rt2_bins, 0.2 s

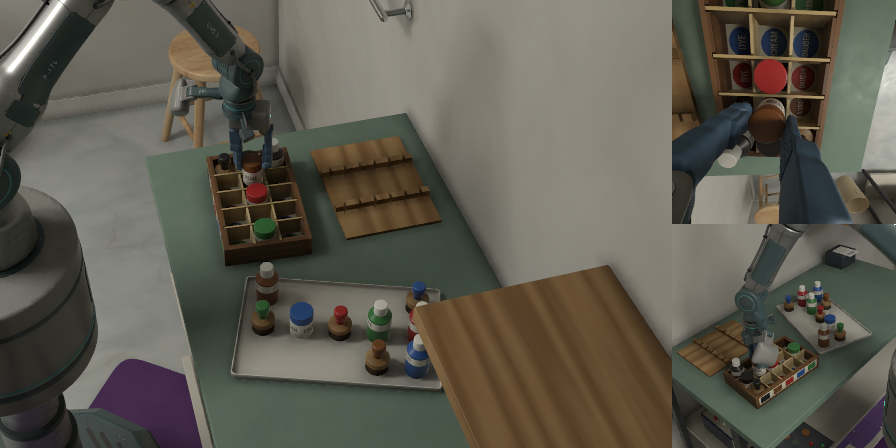R 563 59 98, 0 0 -100, -80 60 0, 41. Base. Camera -156 -1238 1432, 42 56 -72, 82 -57 4

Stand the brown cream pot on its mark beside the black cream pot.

0 128 128 115 128 129 128 147 128 128 128
